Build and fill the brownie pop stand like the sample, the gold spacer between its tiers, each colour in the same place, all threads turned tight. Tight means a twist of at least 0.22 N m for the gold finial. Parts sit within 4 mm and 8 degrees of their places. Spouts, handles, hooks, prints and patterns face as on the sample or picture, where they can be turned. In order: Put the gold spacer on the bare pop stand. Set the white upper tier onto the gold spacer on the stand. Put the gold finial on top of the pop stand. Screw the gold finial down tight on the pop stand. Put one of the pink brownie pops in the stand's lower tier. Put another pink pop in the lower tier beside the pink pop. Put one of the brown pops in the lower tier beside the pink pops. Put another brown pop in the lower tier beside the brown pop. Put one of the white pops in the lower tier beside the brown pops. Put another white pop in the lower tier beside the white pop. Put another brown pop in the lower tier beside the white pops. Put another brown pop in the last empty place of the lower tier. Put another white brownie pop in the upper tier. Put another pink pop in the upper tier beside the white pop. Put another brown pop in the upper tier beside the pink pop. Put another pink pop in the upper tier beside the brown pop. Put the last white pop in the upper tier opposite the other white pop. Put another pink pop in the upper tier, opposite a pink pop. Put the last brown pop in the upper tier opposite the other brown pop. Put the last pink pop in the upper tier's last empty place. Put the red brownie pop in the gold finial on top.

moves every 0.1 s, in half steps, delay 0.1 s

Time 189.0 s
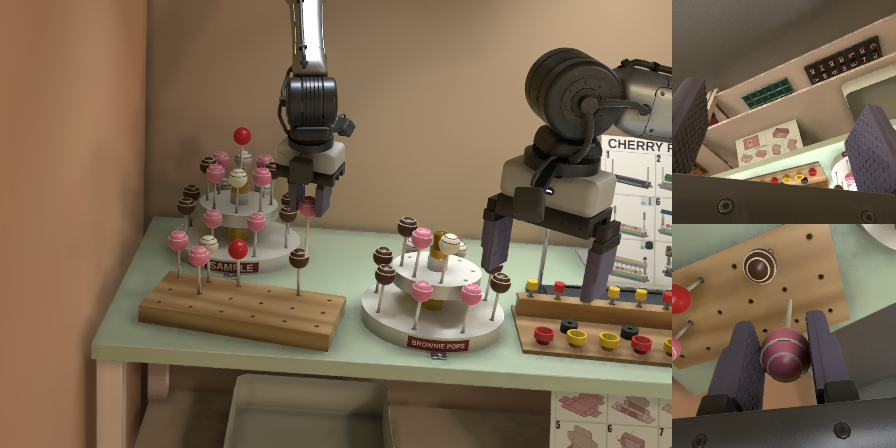C520 R505626630505598518593502463031e499525679 L560589478500600500421500561094e641546491

R593448542500506500500
R596458546500506500500
R599464548499506503500
R599470548499508503500
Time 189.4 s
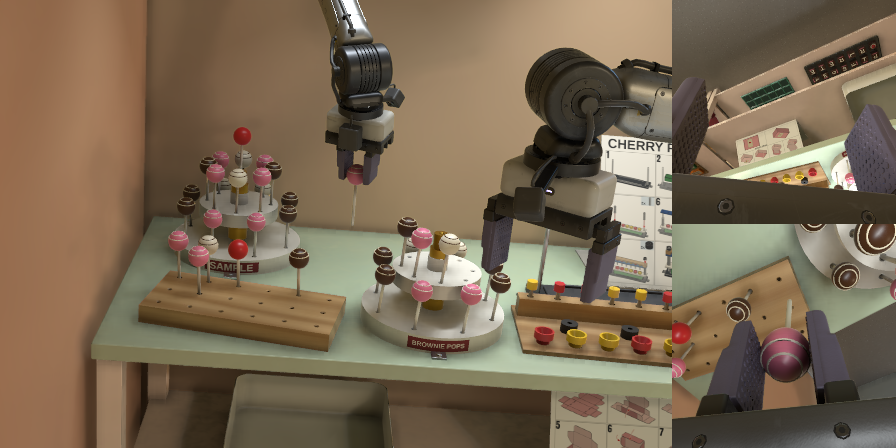C520 R527615641504598517591503459031e499513686 L560589478500600500421500561094e641546491

R599484548498508501500
R593508545498508501500
R575548535499508503500
R550582523499508503500
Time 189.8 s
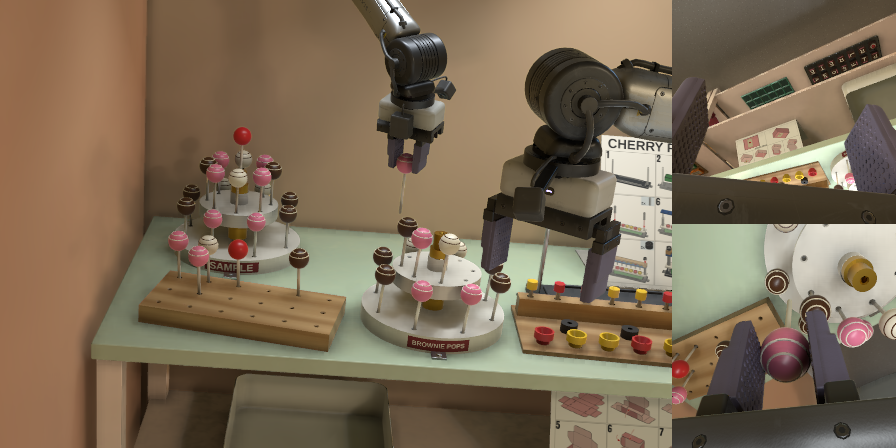C520 R546617650504599516588504453031e504518690 L560589478500600500421500561094e641546491

R525590510498508501500
R508576505
R500542500
R499514498
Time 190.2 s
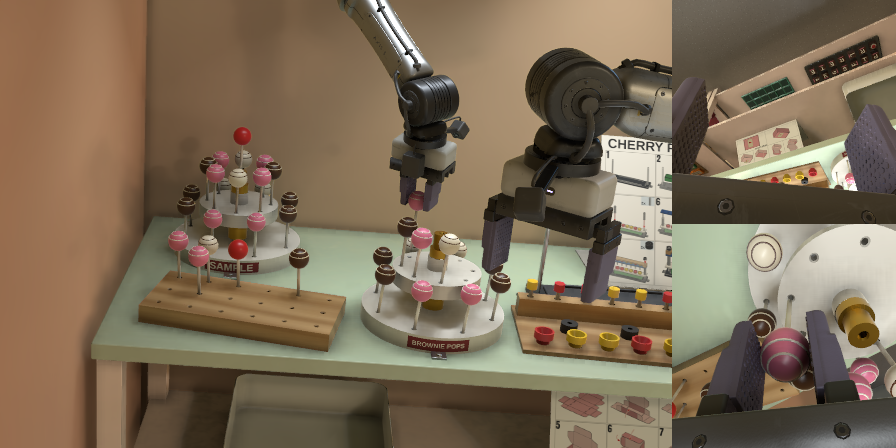C520 R549632651504599515586504450031e510529690 L560589478500600500421500561094e641546491

hold
hold
hold
R499504498
R498508497
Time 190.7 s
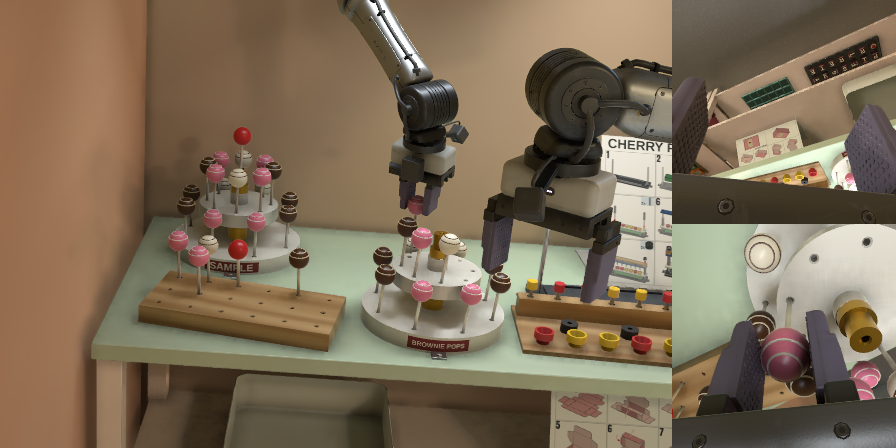C520 R549632651504599515586504450031e510529690 L560589478500600500421500561094e641546491

R500512496
R499516498
R500518500
R498518501
